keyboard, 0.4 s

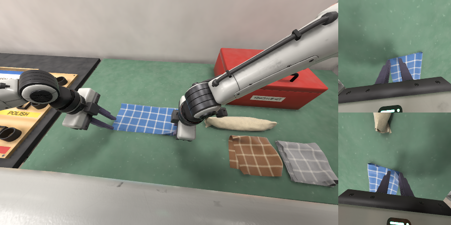R 31 438 229, -15 96 24, -11 23 -97, 30. L -249 438 260, 20 96 20, 11 -22 97, 30. Base. Head 6 54. Camera 1269, 0 81 58, 100 0 0

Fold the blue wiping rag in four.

R> d1 r7 s1 z10 L> a2 r6 s2 e1 z10
